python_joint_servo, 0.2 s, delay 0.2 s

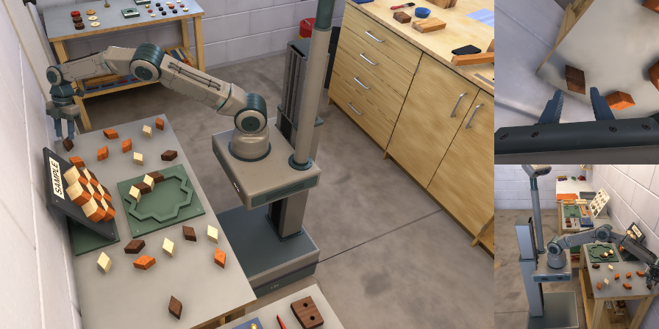R joints 25 55 -14 58 35 68 -93, 685 -287 58, 24 27 -93, -73 68 0, 42. Torso joints 480. Base. Camera 531 964 993, -31 -64 -71, -91 42 2
arm.servo_j([0.428, 0.954, -0.251, 1.015, 0.616, 1.193, -1.626])
arm.gripper.move(0.042)
torso.move(0.480)
base.move(0.000, 0.000, 0.000)

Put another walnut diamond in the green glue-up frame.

arm.servo_j([0.430, 0.973, -0.243, 1.031, 0.620, 1.159, -1.641])
base.move(0.000, 0.000, 0.001)
